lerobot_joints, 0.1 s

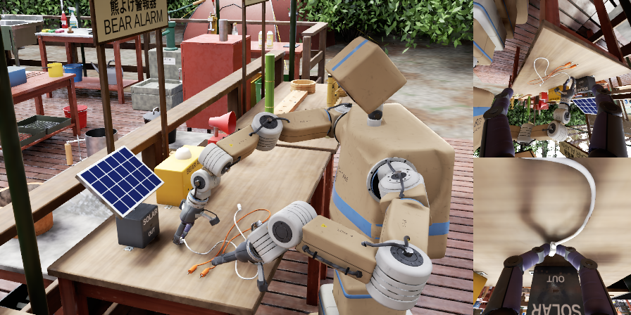R joints 97 -17 -120 37 -69 3 81, 570 -89 18, 37 -16 -91, 39 92 0, 2, tips 0 -9 145, 0 10 146. L joints 75 75 -59 115 -60 31 -27, 377 253 161, 16 -76 -63, 98 21 0, 126, tips 0 75 146, 0 -74 147. Torso joints 415. Base. Camera 416 1303 811, -1 -93 -35, -100 2 -1
{"right_j1.pos": 97.1, "right_j2.pos": -16.8, "right_j3.pos": -119.8, "right_j4.pos": 37.0, "right_j5.pos": -69.2, "right_j6.pos": 3.4, "right_j7.pos": 81.2, "right_grip.pos": 2, "right_thumb_x.pos": 0.0, "right_thumb_y.pos": -9.1, "right_thumb_z.pos": 144.9, "right_index_x.pos": 0.0, "right_index_y.pos": 9.6, "right_index_z.pos": 145.7, "left_j1.pos": 75.1, "left_j2.pos": 75.3, "left_j3.pos": -59.4, "left_j4.pos": 114.7, "left_j5.pos": -59.8, "left_j6.pos": 31.0, "left_j7.pos": -26.6, "left_grip.pos": 100, "left_thumb_x.pos": 0.0, "left_thumb_y.pos": 74.6, "left_thumb_z.pos": 146.0, "left_index_x.pos": 0.0, "left_index_y.pos": -74.0, "left_index_z.pos": 146.6, "t1.pos": 415.4, "forward.pos": 0.0, "left.pos": 0.0, "turn_left.pos": 0.0}

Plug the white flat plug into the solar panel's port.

{"right_j1.pos": 97.1, "right_j2.pos": -16.8, "right_j3.pos": -119.8, "right_j4.pos": 37.0, "right_j5.pos": -69.2, "right_j6.pos": 3.4, "right_j7.pos": 81.2, "right_grip.pos": 0, "right_thumb_x.pos": 0.0, "right_thumb_y.pos": 22.3, "right_thumb_z.pos": 123.3, "right_index_x.pos": 0.0, "right_index_y.pos": -34.8, "right_index_z.pos": 109.5, "left_j1.pos": 75.1, "left_j2.pos": 75.3, "left_j3.pos": -59.4, "left_j4.pos": 114.7, "left_j5.pos": -59.8, "left_j6.pos": 31.0, "left_j7.pos": -26.6, "left_grip.pos": 100, "left_thumb_x.pos": 0.0, "left_thumb_y.pos": 74.5, "left_thumb_z.pos": 146.0, "left_index_x.pos": 0.0, "left_index_y.pos": -74.0, "left_index_z.pos": 146.5, "t1.pos": 415.5, "forward.pos": 0.1, "left.pos": 0.0, "turn_left.pos": 0.0}
